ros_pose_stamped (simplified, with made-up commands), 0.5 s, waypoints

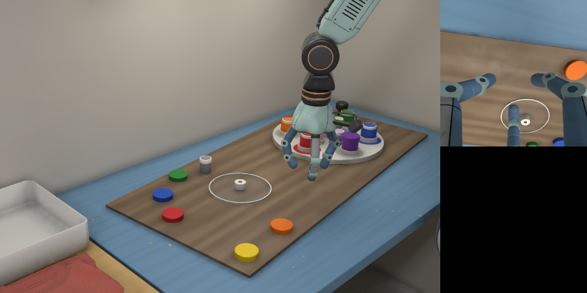R 307 143 92, 0 -1 -100, 39 92 -1, 58, tips 0 -37 146, 31 19 147, -32 19 147. Base. Camera -228 1122 628, 57 -71 -41, -78 -63 1
pose: {position: {x: 0.3073, y: 0.1431, z: 0.0922}, orientation: {x: 0.197, y: 0.980, z: -0.003, w: 0.003}}
gripper: {position: 0.0577}
thumb: {thumb_x: 0.0000, thumb_y: -0.0372, thumb_z: 0.1462}
index: {index_x: 0.0315, index_y: 0.0185, index_z: 0.1465}
middle: {middle_x: -0.0318, middle_y: 0.0186, middle_z: 0.1466}
base: {forward: 0.0000, left: 0.0000, turn_left: 0.000}

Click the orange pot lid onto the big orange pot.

pose: {position: {x: 0.2870, y: 0.2767, z: 0.0801}, orientation: {x: 0.197, y: 0.980, z: 0.002, w: 0.001}}
gripper: {position: 0.0580}
thumb: {thumb_x: 0.0000, thumb_y: -0.0367, thumb_z: 0.1462}
index: {index_x: 0.0318, index_y: 0.0188, index_z: 0.1466}
middle: {middle_x: -0.0315, middle_y: 0.0183, middle_z: 0.1466}
